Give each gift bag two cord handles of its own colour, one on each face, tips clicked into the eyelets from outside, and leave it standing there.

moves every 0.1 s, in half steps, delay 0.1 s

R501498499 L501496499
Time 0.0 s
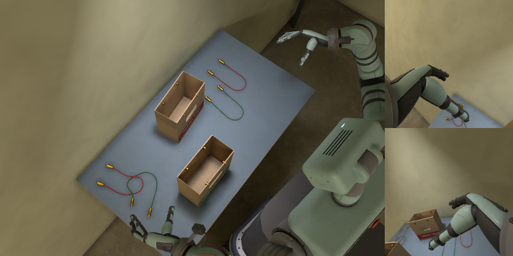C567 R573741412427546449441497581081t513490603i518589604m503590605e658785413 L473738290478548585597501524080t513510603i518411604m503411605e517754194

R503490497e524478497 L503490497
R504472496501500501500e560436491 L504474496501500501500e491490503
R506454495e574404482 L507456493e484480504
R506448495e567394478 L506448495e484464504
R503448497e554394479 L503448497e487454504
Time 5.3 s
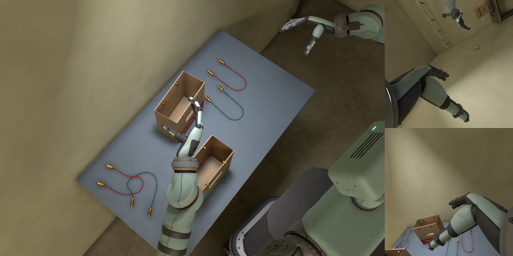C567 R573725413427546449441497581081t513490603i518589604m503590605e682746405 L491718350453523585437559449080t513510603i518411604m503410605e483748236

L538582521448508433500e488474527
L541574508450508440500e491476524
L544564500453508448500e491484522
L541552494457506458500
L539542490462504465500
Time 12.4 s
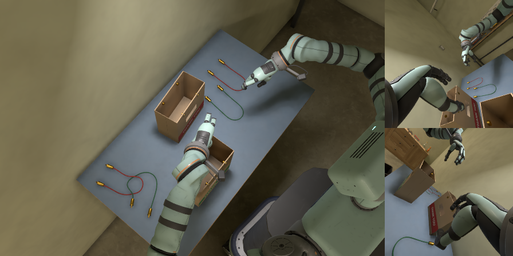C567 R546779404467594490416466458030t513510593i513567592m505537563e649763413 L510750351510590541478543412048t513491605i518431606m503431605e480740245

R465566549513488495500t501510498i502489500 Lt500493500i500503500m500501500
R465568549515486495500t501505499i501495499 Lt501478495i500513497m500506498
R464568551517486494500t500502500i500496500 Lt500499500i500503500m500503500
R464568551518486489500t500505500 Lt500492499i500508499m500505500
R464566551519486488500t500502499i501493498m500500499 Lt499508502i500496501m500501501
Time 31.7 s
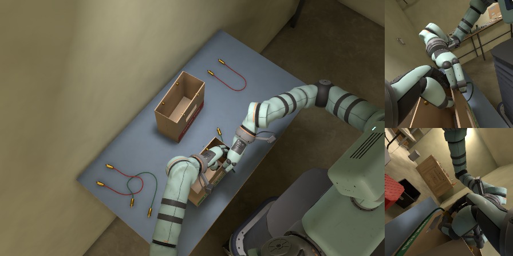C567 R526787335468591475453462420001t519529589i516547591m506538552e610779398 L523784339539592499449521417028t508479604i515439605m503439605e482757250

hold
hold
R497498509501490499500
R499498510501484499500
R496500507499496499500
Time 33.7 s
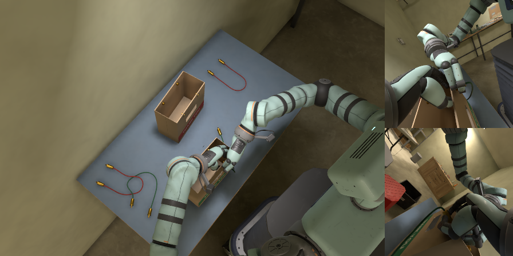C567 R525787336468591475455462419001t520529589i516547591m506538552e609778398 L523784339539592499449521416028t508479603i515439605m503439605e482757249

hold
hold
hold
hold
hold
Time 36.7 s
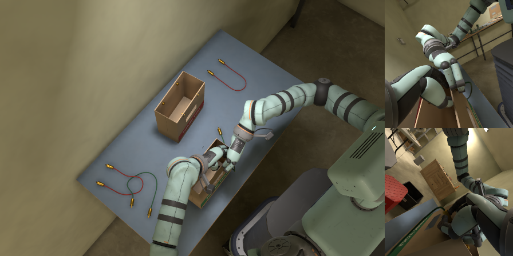C567 R526787336469591474458462417001t521530589i516547591m506538552e609778398 L523784339539592499450521416028t508479604i514438605m503439605e482757249

hold
hold
hold
R497500506499506499500 L511500494499508499500
R499498504499514499500t498513493i503487492 L508498497499512499500
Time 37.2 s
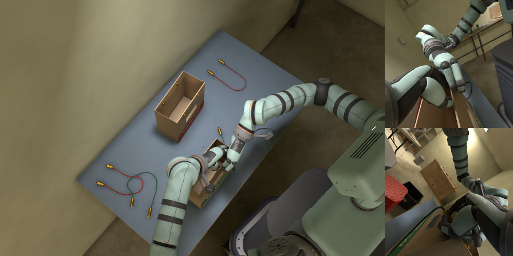C567 R525787336469591474458462418001t521530589i516547591m506538552e609778398 L523784338539592499449521416028t508479604i514438605m503439605e482758250

R501498501499518499500t499505498i501495498 L506498500500512500500
R503498500499518499500t500499500i501500500m501500500 L503496500500512500500
R503498500499512499500i500501500m501500500 L501496499500510500500
R504498501499508499500i500499499m500500499 L500496500
Rt500500499i500499499
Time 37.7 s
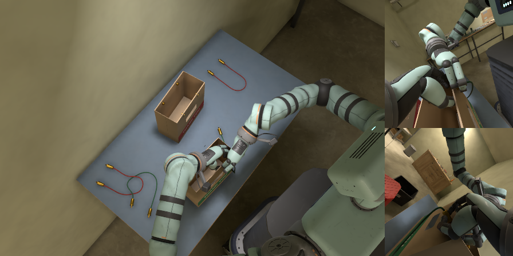C567 R526787336466591478446462425004t521528590i516550592m506538552e611779399 L522784339539592495442521421029t511480604i517438605m503439605e481758252

Rt500496500i500502499m499500500 L504496498500502500500
Rt497493500i499507499m500498503
Rt494492501i498508499m500498508
Rt495496501i499506500m500498508 Lt500501500
R504496498t496499501i500502501 Lt500501500
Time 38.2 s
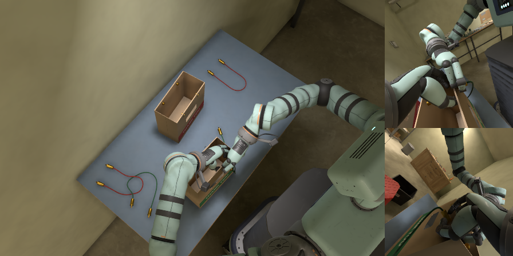C567 R526787336466591478445462425013t517521590i514557591m506536557e611779399 L522784339539592495442521422030t513482604i517439605m503439605e481758253

R511500491t497501501m499500505
R519502485t497501501m499501506
R525500482i500499500m499501505
R525500485t500501500m500501501
R517500491
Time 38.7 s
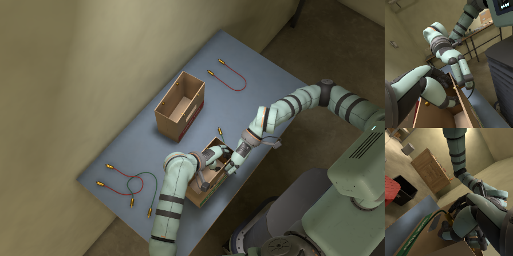C567 R530788333466591479445462426013t514522591i515557592m505536564e613780399 L522784339540592495442521422031t512483604i518439605m503439605e481758253

hold
Rm500500499
hold
hold
hold
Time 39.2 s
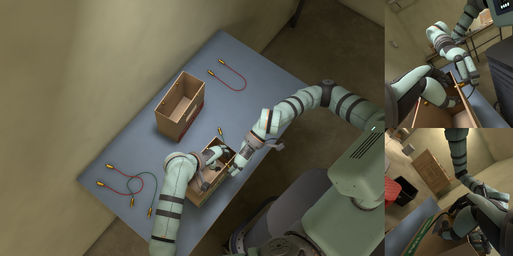C567 R531788332466591478445462425012t514522591i515556591m505537562e613780399 L522784339540592495442521422031t512483604i518439605m503439605e481758253

R504496496503506503500 L506498500500498500500
R507494493504514504500 L510498498500496500500
R507492493506516503500 L511496497
R507492493504514504500 L510496495500496500500
R504494496503508503500
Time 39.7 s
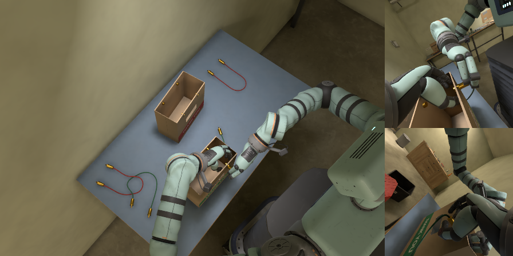C567 R531787331462591486439463430012t514522591i515556591m505537562e614782397 L524784338540592496444521420031t512483604i518439605m503439605e481758251

L504498498
hold
Rt500502500i500497500
Rt500505499i500495500
hold
Rt500504500i500495500
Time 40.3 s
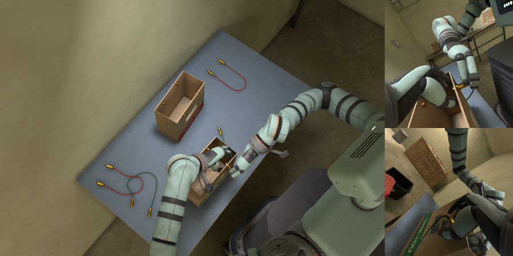C567 R531787331461591486438463431008t514525591i515553592m505537562e613782397 L524784338540592496444521420031t512483604i518439605m503439605e481758251

Ri501495500
Ri500495500
Rt500502500i500495500
Rt500502500i500495500
Rt500503500i501495500
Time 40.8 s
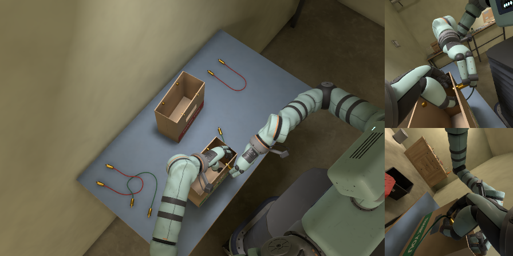C567 R531787331461591486438463431000t514529591i515546592m505537562e613782397 L524784338540592496444521420031t512483604i518439605m503439605e481758251

Rt500504500i501495499
Rt500504500i501495499
R500498500t500499499i501495498
R499498501t500502498i500497498
R499498504t501506497i501494496m500500498 L504498498
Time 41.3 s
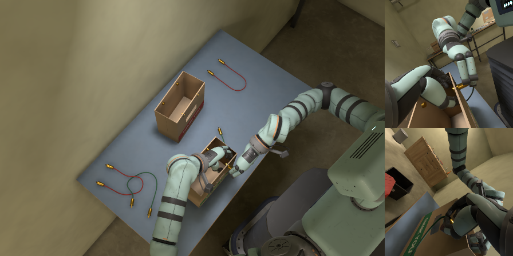C567 R531787331461591486438463431000t515530591i516543592m505537562e613782397 L524784338540592496444521420031t512483604i518439605m503439605e481758251

R499496504t501508497i501494496m500500497 L506498497
R499496504t500508497i501494496
R497498506t500509496i501493495m500500497 L508500497t502501500
R499498507t501510495i501491494 L508500497i501499501
R499496507t501511494i501490493m500500497 Li502499501
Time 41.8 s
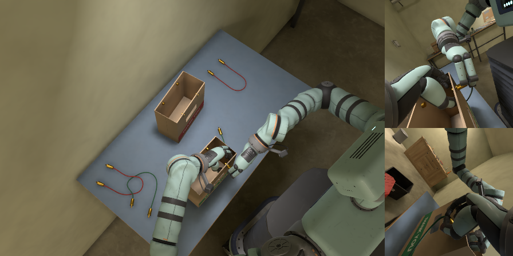C567 R531787332461591486438463431000t516531590i517542592m505537559e613782398 L524784338540592497444521420031t510483604i516439605m503439605e482758251

R496496507t501512494 L510500495t505501501
R496498507t500512494i502490493m500500497 L510502493
R497498509 Lt506503501
Rm500500498 Lt507504501
Rm500500498 Lt508505501i503501500
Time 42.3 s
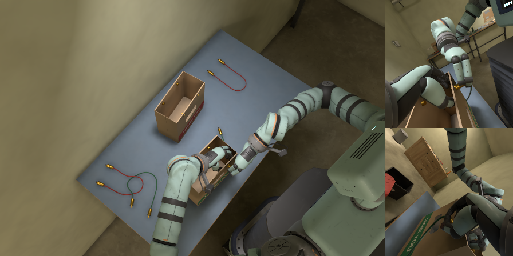C567 R530787332461591486438463431000t516533589i517541590m505537555e614782398 L524784338540592497445521420030t509480604i517437606m503439605e482758251

R495498506m500501498 L511502494t509505501i503502500
R493498504 Lt510506501
R493496504 Lt510506501
R495494509t500511494 Lt511506501i504502500
R496494510 Lt511507501
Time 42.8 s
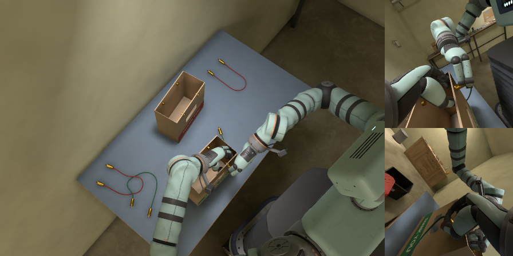C567 R530787332461591486438463431000t516533590i517541590m505538553e613782398 L524784338540592497445521419030t509481604i517438605m503439605e482758251

Lt512507501
R496498510 Lt512508501i503503500
Lt513508501i503503500
hold
Lt513509501
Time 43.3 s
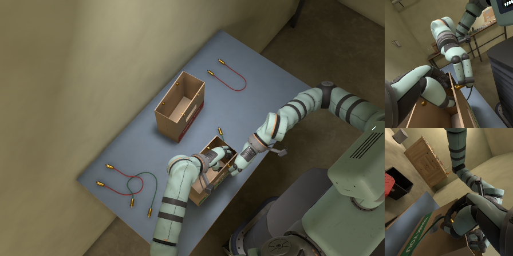C567 R530787332461591486438463431000t516533590i517541590m505538553e613782398 L524784338539592497445521419030t511481604i518438606m503439605e482758251

Lt513509500
L511502491497504500500t514509500
R497496506 L508500494497508500500i503503499
R500496503 L507498496499514499500
R501498501 L506498497499516499500t512508500
R501498501 L503498500499514501500
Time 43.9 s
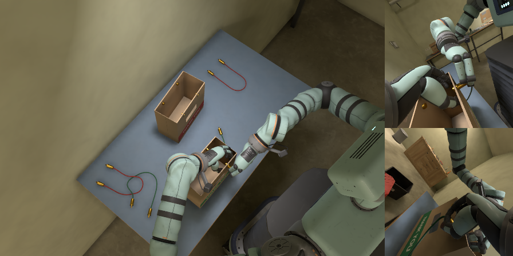C567 R530787332461591487438463431000t516533590i517541590m505538553e613782397 L524784338540592495440521423034t516485604i518439605m503439605e481759253

R501498501 L503498500499510501500t507504500
R503498500 L504496498500508500500i502502500
Rt500506496i501496496m500500502 Lt501500501m500499501
Rt499496500i499507500m500500505 Lt499498501
Rt498490502i498514502m500499508 Lt497497500m500499500
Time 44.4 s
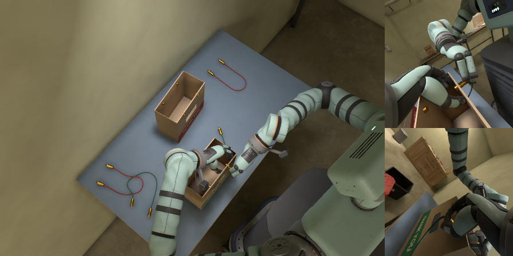C567 R531787331461591487438463431000t516533589i516541590m505538554e613782397 L524784339539592492435521427038t522489605i520439605m503439605e481759255

Rt498488503i498516502 Lt496496500i500501501
Rt499488503i498514502 Lt498495500i499500501
Rt500495500i499507500m500500502 Lt495496500i499499501
Rt500499499i500501500m500500502 L503498500t495497499i498498499
R503494500i500498500 L503496500i498498499
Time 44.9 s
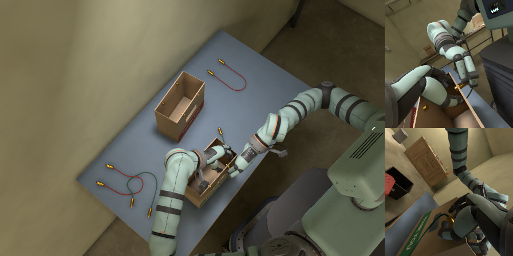C567 R530787332461591487438463431014t514521592i514559592m505537561e613782398 L524784338539592492435521427032t516484605i519440606m503438605e481759255

R504486498t500501499 L501488501
R507478496 L500478503t499500500
R513466498500502500500 L499464504
R523460505501504499500e499482513 L497454503
R538480530504508496500 L497454503
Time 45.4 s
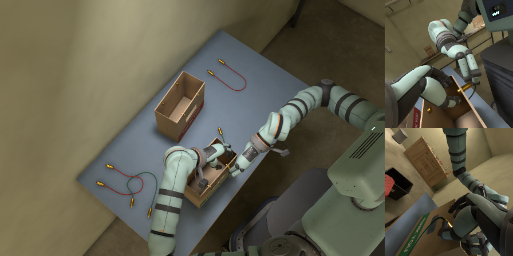C567 R532782331461591487437464431012t514522590i514557592m505537562e612778400 L523779339539592492435521427032t513483604i518438605m503438605e480755257

R550510555505512494500 L500462503
R549532568507514493500 L503478503
R538544571505516491500
R521548574504522493500
R507550575504526493500
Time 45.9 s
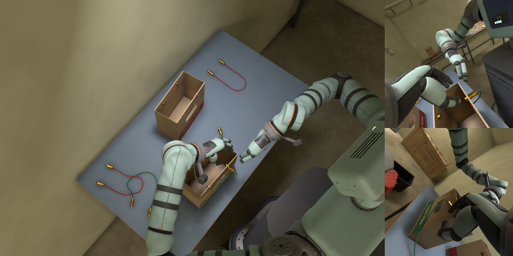C567 R543788348466594496427471439012t514522590i514557592m505537562e631779405 L523773340539592492435521427032t513483605i517438605m503438605e480753258

R490546573503530491500e532520492
R476542570501532493500
R469540569503532494500
R463540569503532494500
R462540571504530490500
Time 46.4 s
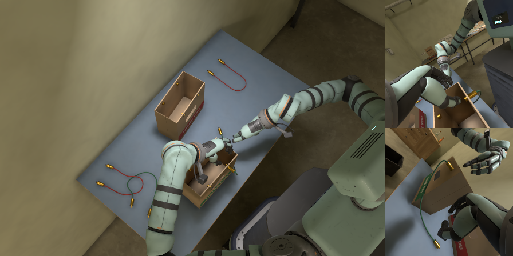C567 R538801368473596506411477462012t514522590i514557592m505537562e635783403 L523773340539592492435521427032t513483605i517438605m503438605e480753258

R462542571508528486500
R461544568513522480500
R464542565513518477500
R473528546509512481500
R483514528508506488500
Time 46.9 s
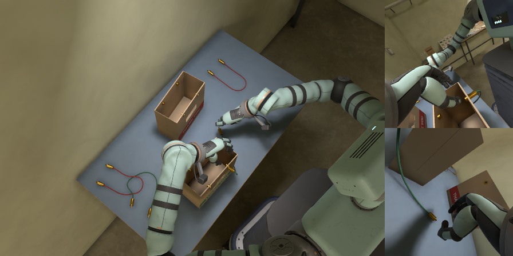C567 R528814388493598518402497481012t514522590i514557592m505537562e624781402 L523773340539592492435521427032t513483605i517438605m503438605e480752258

R493506513
hold
R501496499500500500500
hold
hold
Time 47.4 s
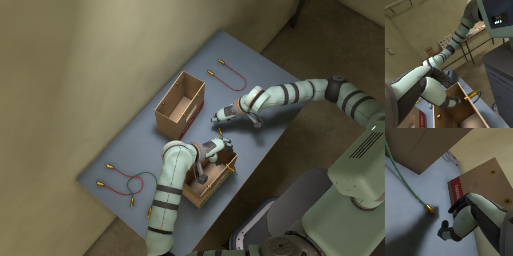C567 R527815390496598520402500482012t514522590i514557592m505537562e622780402 L523773340539592492435521427032t513483605i517438605m503438605e480752258

R500508489500496500500
R498520479500492500500
R497538468500486500500
R497550459500482500500
R498542470501488501500
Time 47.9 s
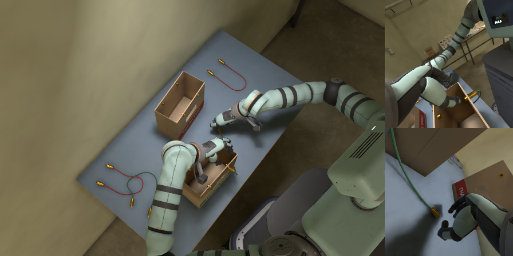C567 R526824384494598520404500473012t514522590i514557592m505537562e621784399 L523773340539592492435521427032t513483605i517438605m503438605e480752258

R499526486501494501500
R501514496
R503506500
R503502500
hold
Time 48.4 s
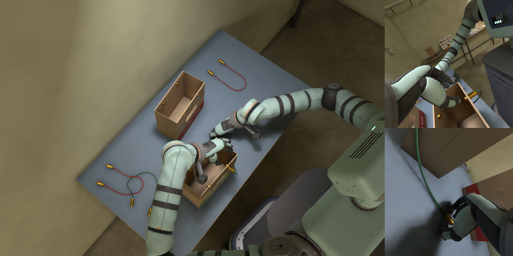C567 R525828382493598520405500470012t514522590i514557591m505537562e621786397 L523773340539592492435521427032t513483605i517438605m503438605e480752258

hold
Rt500502500i500497500
Rt500504500i500495500
hold
Rt500503500i500496501
Rt500502500i500496501
Rt500502500i500496501
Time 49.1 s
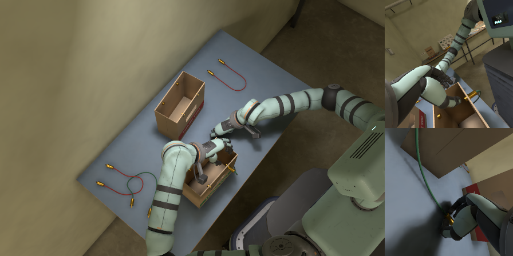C567 R525828382493598520405500470005t514526590i515551591m505537562e621786397 L523773340539592492435521427032t513483605i517438605m503438605e480753258

Rt500502500i500496500
Rt500501500
Rt501504497i501495497m500500499
Rt501511494i502489494m500500497
R503498500t502516490i503485490 L501496499499500501500
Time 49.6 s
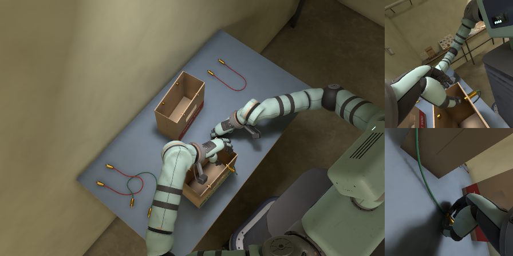C567 R525828382493598520405500470002t515528589i515548590m505536561e621786397 L523773340539592492435521427032t513483605i517438605m503438605e480753258

R503490500t502515492i503486492m500500497 L492496488496498502500
R504482498t502514493m500500497 L482496472493494504500
R508472491500498503500t502509497i502490495 L469496457490492510500
R514464483500494506500t501505498i501493497m500500497 L460496443486490512500
R526458467500488511500t501506498 L455498439483490512500
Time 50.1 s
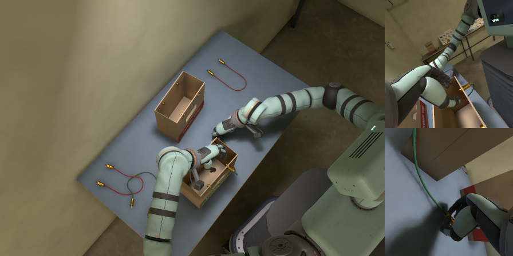C567 R526823380491598520405498468001t515529589i515548591m505537557e623785399 L515773331534593487438511422032t513483605i517438605m503438605e480746248

R538454451502482515500m500500497 L458500445485490510500
R547452437502478521500t501507497 L475504463490494507500
R554452430501474525500t501509496i502490494m500500498 L489508482496498504500
R557454427498474526500t501511495i502489493m500501498e558520494 L497504494497498503500
R557454424497474527500t502513494i503487492
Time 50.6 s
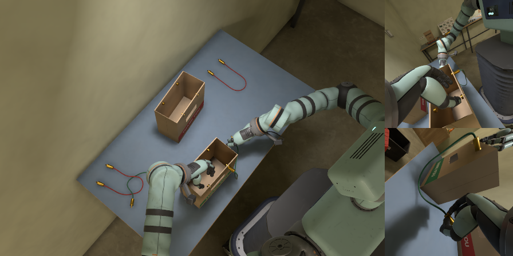C567 R538811363468593517416480449001t515528589i516547591m505537554e636788399 L508774322529594481442502418032t513483605i517438605m503438605e481742240

R555452420494474527500t502515493i503486491
R549454418491474524500t503516492i502485490
R526458410486476517500 L503498500
R501462405481478512500
R477470405479480505500
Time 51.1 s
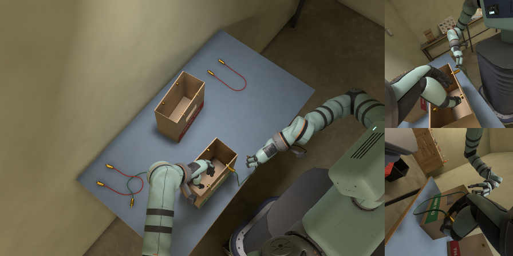C567 R546799339448585499435459436001t515529589i515548591m505538553e640793395 L509774322529594481442501418032t513483605i517438605m503438605e481742241

R458474410480482498500
R446472414484486494500
R438466420491490492500e388494464
R429460429498492490500e378476463
R426458442505496488500
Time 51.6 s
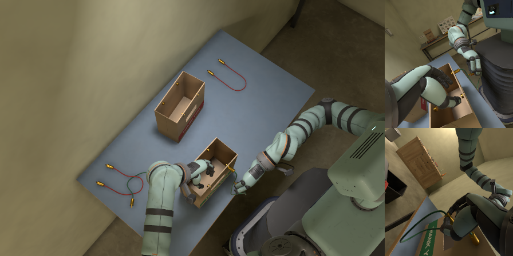C567 R530791316454587483440456433001t515529589i515548591m505538553e611792386 L508774322529594481442501418032t513483605i517438605m503438605e481742241

R434466463507498490500e399440485
R447476481507500493500e431438501
R465486500e462458506
R482494511
R493498510t502511495i503488492
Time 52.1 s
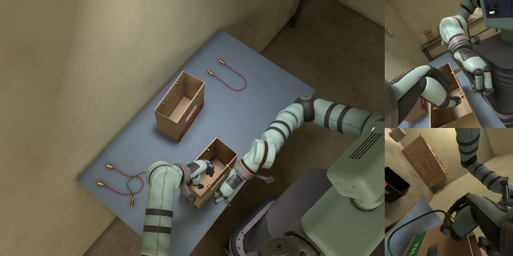C567 R517787312460591487438463431001t515529589i515548591m505538553e595781385 L508775322529594481442501418032t513483605i517438605m503438605e481742241

Rt501507498i502491495m500501499
Rt501505499i502493496
Rt501506498
hold
hold
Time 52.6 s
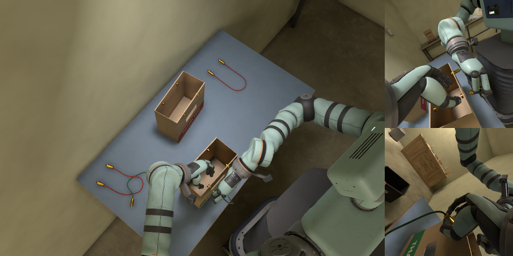C567 R517787313460591487438463431003t515528590i517547591m505539552e595780385 L508774322529594481442501418032t513483605i517438605m503438605e481742241

R504498501
L504496501
hold
hold
hold
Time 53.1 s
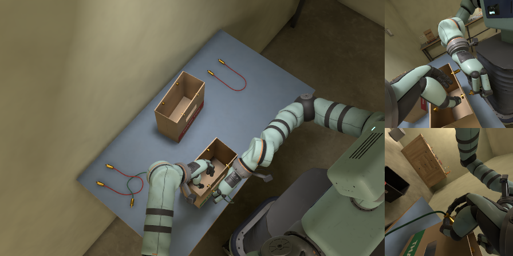C567 R517787313460591487438463431003t515528590i517547591m505539552e595781385 L508774322529594481442501418032t513483605i517438605m503438605e481742241

hold
hold
hold
hold
hold
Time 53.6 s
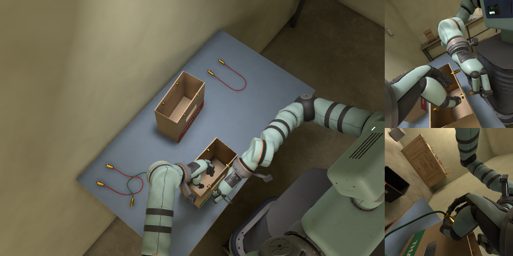C567 R517787313460591487438463431003t515528590i517547591m505539552e595781385 L508774322529594481442501418032t513483605i517438605m503438605e481742241

hold
hold
hold
hold
hold
